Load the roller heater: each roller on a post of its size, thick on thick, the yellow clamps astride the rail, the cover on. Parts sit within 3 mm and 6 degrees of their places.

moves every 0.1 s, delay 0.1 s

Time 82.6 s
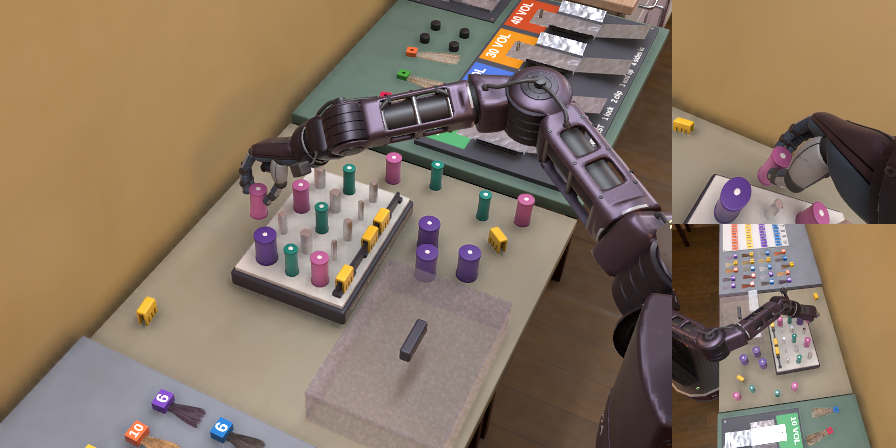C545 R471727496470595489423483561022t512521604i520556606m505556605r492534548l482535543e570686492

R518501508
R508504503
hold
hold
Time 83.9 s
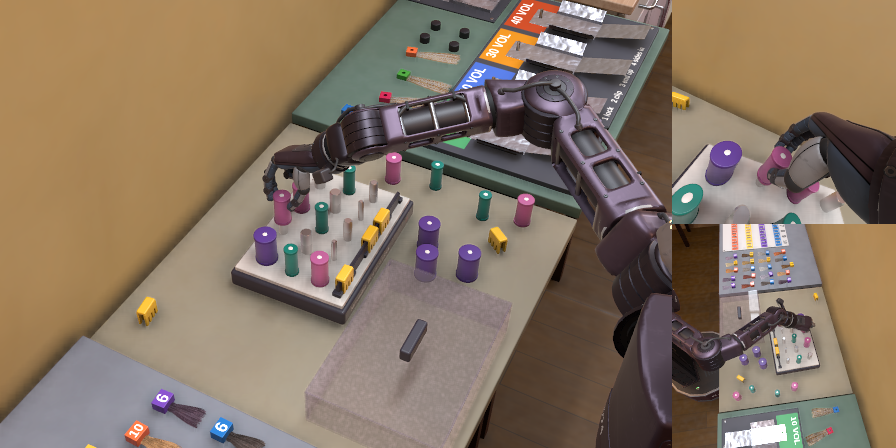C545 R476737498474596490422486561022t512521604i520556606m505556605r491535547l482535543e572690493

R500512499
hold
hold
R501499498
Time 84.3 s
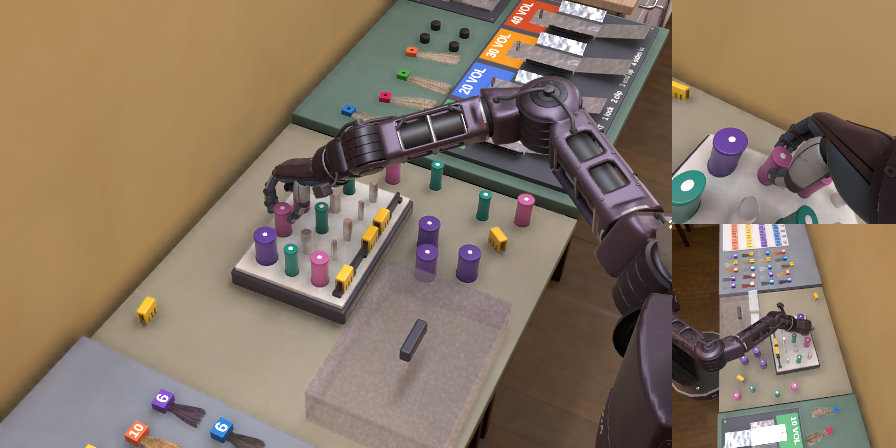C545 R475743498474596490422486561022t512521604i520556606m505556605r491535547l482535543e572692493

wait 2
Rt500506499i499496499m500497499r500501500
R501500499t500499500i500499500m500499500r500500499
Rt500498500i500502500m500502500r500499500
R501498499t500496500i500504500m500504500r500499500
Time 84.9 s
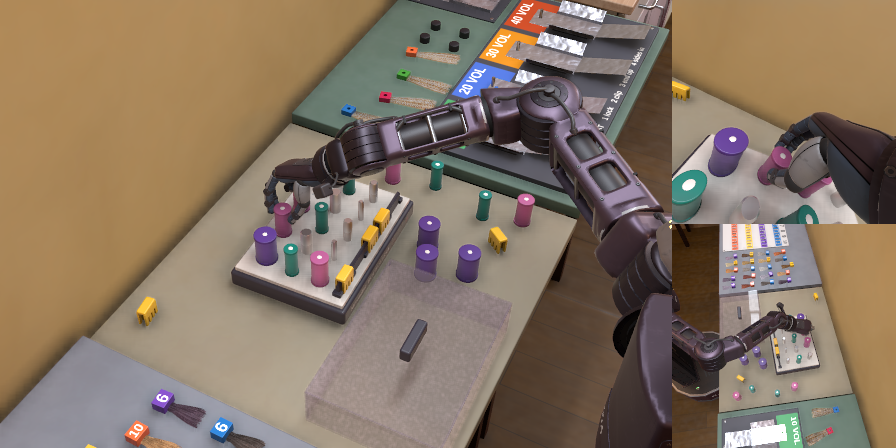C545 R475743498474596490422485561023t512520604i520556606m505556605r491535547l482535543e572692493

R501492499i500504500m500504500
R500485499t500499500r500501500e500491499
R496480498i500503500m500503500r500500503l500499502e498490498
R492478496500499500500t500501501i500498500m500499500r500499508l501498507e495491497
